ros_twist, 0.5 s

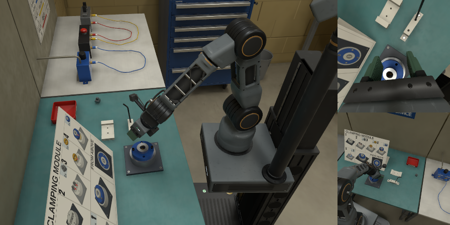R 448 31 112, 42 -31 -85, -62 -78 -2, 59. Base. Camera 390 777 903, -5 -73 -68, -100 3 4

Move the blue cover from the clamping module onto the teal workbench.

twist: {linear: {x: -0.022, y: 0.075, z: -0.013}, angular: {x: -0.22, y: -0.20, z: 0.10}}
gripper: {position: 0.067}
cmd_vel: {linear: {x: 0.000, y: 0.000}, angular: {z: 0.000}}
